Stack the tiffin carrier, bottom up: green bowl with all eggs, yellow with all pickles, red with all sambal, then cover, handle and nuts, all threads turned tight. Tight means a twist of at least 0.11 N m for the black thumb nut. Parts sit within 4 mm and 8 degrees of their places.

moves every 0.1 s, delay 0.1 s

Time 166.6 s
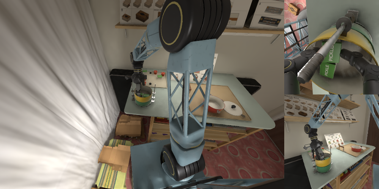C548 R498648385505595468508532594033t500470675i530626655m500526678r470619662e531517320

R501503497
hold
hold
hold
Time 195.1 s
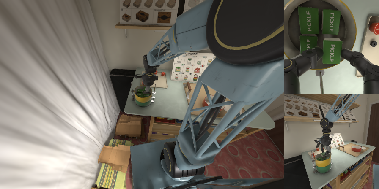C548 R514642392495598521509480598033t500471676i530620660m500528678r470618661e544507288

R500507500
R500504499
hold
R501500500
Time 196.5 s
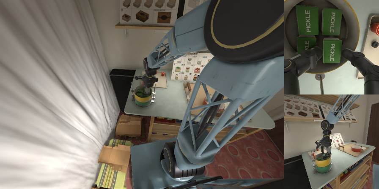C548 R514644392495598521509479597038t500470676i530620660m500531678r470618661e544507289

Rt500497500
R500499500
R500495500
R500489500
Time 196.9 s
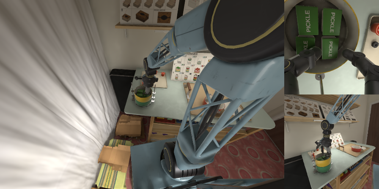C548 R514644392495598521509479597041t500467675i530620660m500532678r470618661e544507289

R500484500i500502499r500503498
R500479500i500503498
R497471502i500503498
R493464505498500500500r500502499
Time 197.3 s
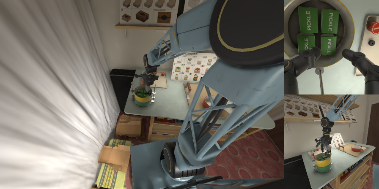C548 R514636392495598521509479597042t500466675i530623658m500532678r470620660e545506283

R485459509496500499500i500501499r500502499
R479459511493500498500r500503498
R478466502489500497500
R482476490486500497500
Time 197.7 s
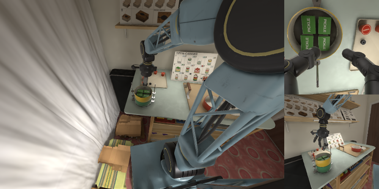C548 R509622395496598517509484598043t500466675i530624657m500532678r470623658e544506283

R488488483488500497500
R493496484492500498500
R496500490495500499500
hold
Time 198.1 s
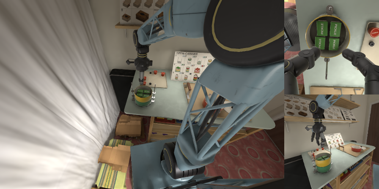C548 R503615389500600502509498600043t500466675i530624657m500532678r470624657e543507287

hold
hold
Rt500500501
Rt500492504i500496504m500508502
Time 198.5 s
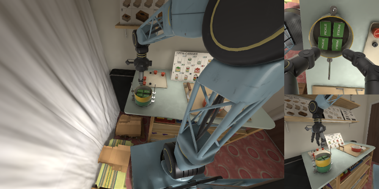C548 R503615389500600500509500600043t500466675i530624657m500532678r470624657e543507288

Rt500473507i500485512m500523504
Rt500454503i500474517m500543502
Rt500450497i500471517m500545499
Rt500466495i500480510
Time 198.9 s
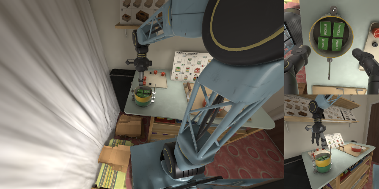C548 R503615389500600499509501600104t500435682i530606671m500563683r470624657e543507288

Rm500520496
Rt500490496
hold
R501499499t500496498
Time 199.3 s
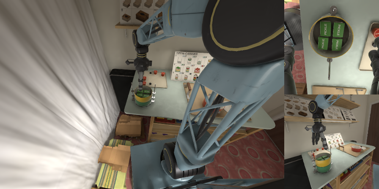C548 R503615389500600499509501600152t500409676i530591678m500590679r470624657e543507288

R502496495
R504493490500499500500
R509490478500498500500
R513490467500497500500
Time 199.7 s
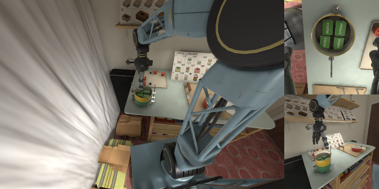C548 R504613386500600500508500600152t500407676i530591678m500590678r470624657e543506285

R515498458500495500500
R516510455500493500500
R515524459500492500500
R514533464499491500500
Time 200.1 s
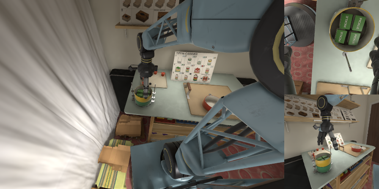C548 R510615369500600501500499600152t500407676i530591678m500590678r470624657e546505268

R514541472499492500500
R514545479499493500500
R513544485500495500500
R511539491500496500500
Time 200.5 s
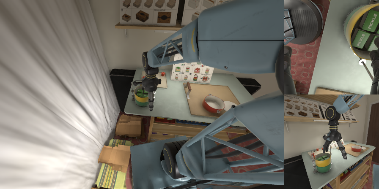C548 R516634357500600500488500599152t500407676i530591678m500590678r470624657e547505263

R508528495
R505517498500499500500
R502508499
hold
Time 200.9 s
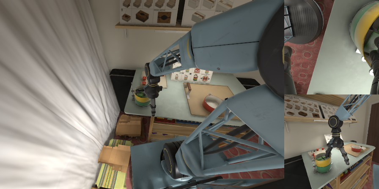C548 R519643356499600500485500599152t500407676i530591678m500590678r470624657e547505267

hold
hold
R499505500
R499510500
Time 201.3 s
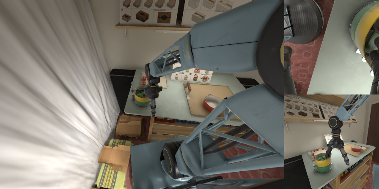C548 R519643356500600500486500599152t500407676i530591678m500590678r470624657e547505267

R499510500
R500507501
R501503501500499499500
R501502502
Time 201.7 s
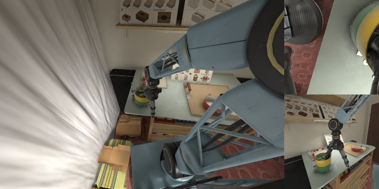C548 R518646356500600500486500599152t500407676i530591678m500591678r470624657e546505270

R502501503500498500500i500499501
R503501504500498500500m500499500
R503501505499498500500i500498501
R502501505499498500500
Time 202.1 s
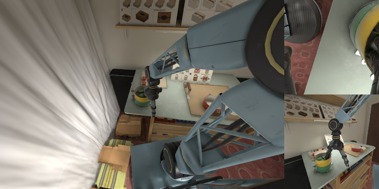C548 R519646358500600501483499598152t500407676i530591678m500590678r470624657e546505271

hold
hold
hold
R501498500m500501499
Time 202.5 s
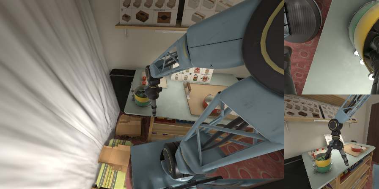C548 R520646358499600501481499598152t500407676i530590678m500590678r470624657e546505271

R501494500
R500487500
R500483500i500500499m500501500
R500485500
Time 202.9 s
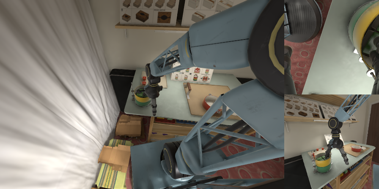C548 R520642358500600500482500598152t500407676i530589678m500591677r470624657e547505268

R500490500i500501500m500500501
R500495501i500501500
hold
Rm500499500
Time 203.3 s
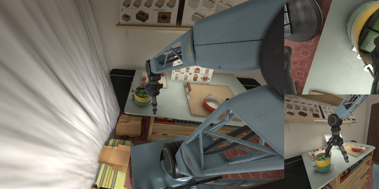C548 R520639358500600500482500598152t500407676i530591678m500591678r470624657e547505266

hold
hold
R498498503
R496495506
R495494508
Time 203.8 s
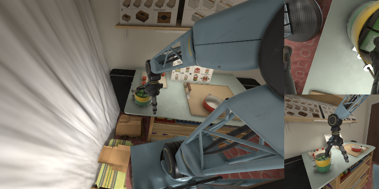C548 R520639359500600500482500598152t500407676i530590678m500590678r470624657e547505267

R496494508
hold
hold
hold
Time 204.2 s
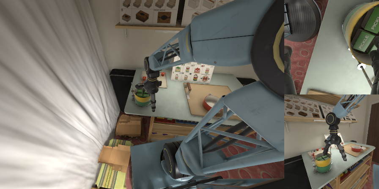C548 R518637361500600500482500598152t500407676i530590678m500590678r470624657e547505268

Rt500499499i500502499m500502499
Rt500491495i500509495m500509495r500499501
Rt500482488i500519489m500519489r500496502
Rt500477483i500520488m500520488r500495503
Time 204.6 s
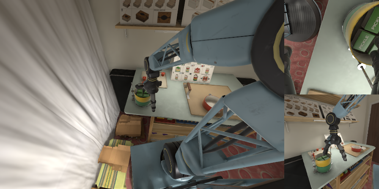C548 R518637361500600500482500598152t500403673i530595676m500595676r470624657e547505268

Rt500479484i500520487m500520487r500496502
Ri500513491m500513491
Rt500494494i500507494m500507494
hold
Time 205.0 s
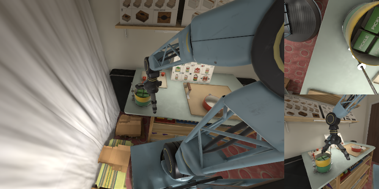C548 R518637361500600500482500598152t500383658i530616663m500616663r470619660e547505268

hold
R499493502t500505505i500497502m500497502r500496502
R499486506t500508508i500493504m500493504r500492504
R500475516500502500500t500511510i500490507m500489507r500489507
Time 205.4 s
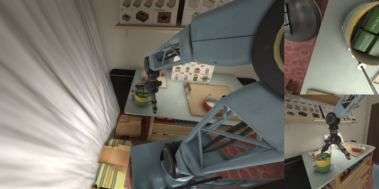C548 R518635362500600500482500598152t500383658i530617661m500617661r470616662e547505267

R504468526500504500500t500511509i500488508m500488508r500489507
R517468532500509500500t500512509i500490507m500490507r500490507
R532473531500514500500t500506505i500493505m500490507r500490507
R547482522500517500500t500506505i500494504m500495504r500495504
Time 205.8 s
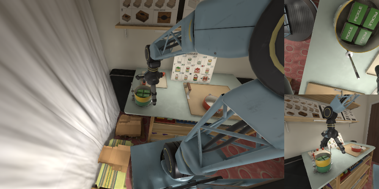C548 R520624371500600500488500599152t500393667i530605669m500605669r470605669e547505269

R555490512500518500500t500506503i500495503m500495503r500495503
R558497503500518499500t500506503i500498501m500499501r500498501
R559501500500517499500t500503501i500496502m500497502r500497502
R559505498500517499500i500497502
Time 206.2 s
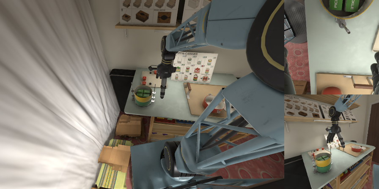C548 R544619377499600500516500599152t500401672i530599673m500599673r470599673e548505270

R559507496500516499500
R559508495500515499500
R558509495500514499500
R558510495500514499500
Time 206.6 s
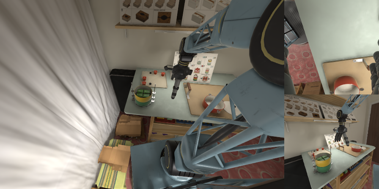C548 R566621376499600500536500593152t500401672i530597675m500597675r470597675e549505272

R558512496500513499500
R558513496500512499500
R557514496500512499500
R557515497500511499500
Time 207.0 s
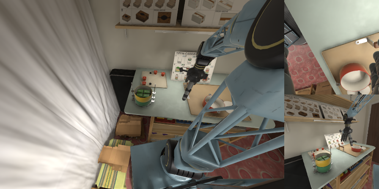C548 R590626374499600500553501585152t500401672i530596675m500597675r470597675e552506278

R557516498500510499500
R557517498500509499500
R556518498500509499500
R556519498501509499500
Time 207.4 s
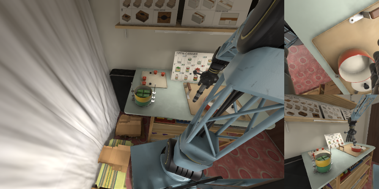C548 R617633373499600500566501575152t500401672i530596675m500597675r470597675e559508293

R556520499501508499500e525509530
R555521499500508499500e528511530
R554523500500507499500
R548525501500506499500
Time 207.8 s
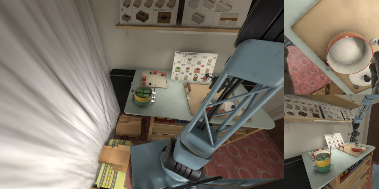C548 R637640372499600500574501567152t500401672i530596675m500597675r470597675e567511303

R542525500501505499500
R528521500501504499500
R515516500
R504508501
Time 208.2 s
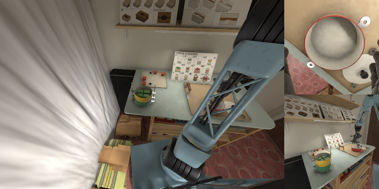C548 R654650372499600500579501561152t500401672i530596675m500597675r470597675e578517314

hold
R500500500
hold
R500501500
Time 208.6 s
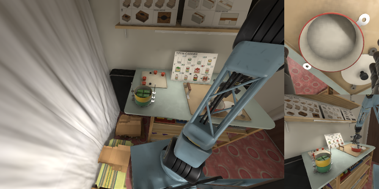C548 R656652372500600500579500561152t500401672i530596675m500597675r470597675e579518315

R500505500
R499510499
R500516499500500499500
R500518500
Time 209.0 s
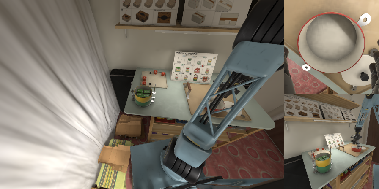C548 R656655372500600500579500561152t500401672i530596675m500597675r470597675e580518316

R500517500
R500513500
R500507499
hold
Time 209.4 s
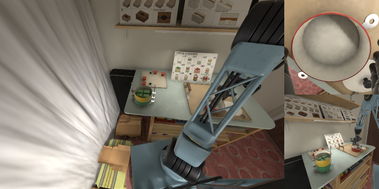C548 R656662372500600500579500561152t500401672i530596675m500597675r470597675e582520319

R500500500
hold
Rt500501501i500499501m500497502r500497502
Rt500504503i500495503m500494504r500493504
Rt500508503i500492503m500491503r500490503
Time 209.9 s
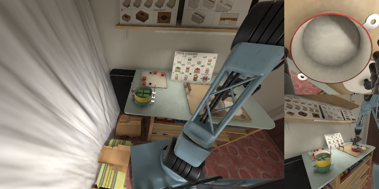C548 R656662372501600500579499561152t500401673i530596675m500596676r470596676e582520319

Rt500511503i500489503m500489502r500489502
Rt500512501i500489501m500488500r500489500
Rt500505500i500494500m500496499r500496499
Rt500489496i500496500m500502500r500497500
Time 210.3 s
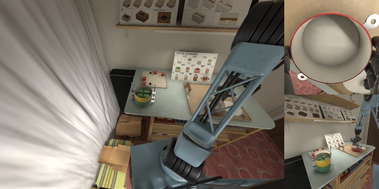C548 R656662372501600500579499561149t500412675i530583678m500584678r470581678e582520319

Rt500503502i500500501m500496501
Rt500513505i500496502m500491503r500495502
Rt500525507i500491502m500486503r500490502
Rt500524506i500490502m500486503r500490502
